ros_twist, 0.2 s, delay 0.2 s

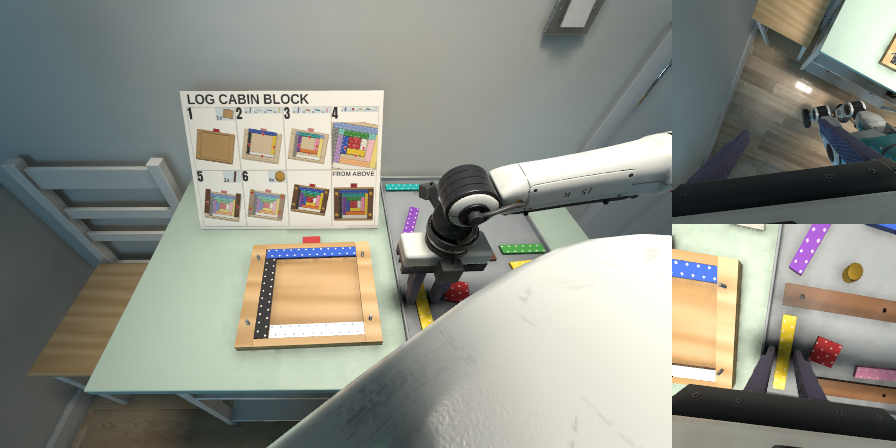R 264 -332 21, 0 0 -100, -53 -85 1, 34. L 259 402 307, 0 0 -100, 0 -100 0, 128. Base. Head -34 48. Camera 135 -44 526, 55 -38 -74, -56 -83 0

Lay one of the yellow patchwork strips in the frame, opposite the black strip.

right_twist: {linear: {x: 0.000, y: 0.000, z: 0.000}, angular: {x: 0.00, y: 0.00, z: 0.00}}
right_gripper: {position: 0.000}
left_twist: {linear: {x: 0.000, y: 0.000, z: 0.000}, angular: {x: 0.00, y: 0.00, z: 0.00}}
left_gripper: {position: 0.128}
cmd_vel: {linear: {x: 0.000, y: 0.000}, angular: {z: 0.00}}
head: {pan: 0.00, tilt: 0.00}
